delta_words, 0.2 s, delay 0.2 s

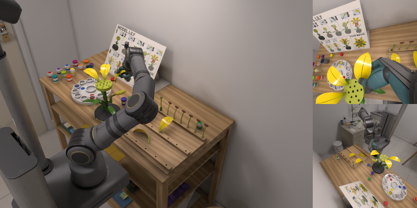R -177 757 1136, -81 48 35, 58 74 33, 0, tips 14 34 102, 18 47 103, 4 46 102. Base. Camera 1022, 0 64 77, 100 0 0

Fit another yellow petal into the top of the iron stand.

R left 31 away 24 cw 2t501511495i499493497m500495497 B500500500
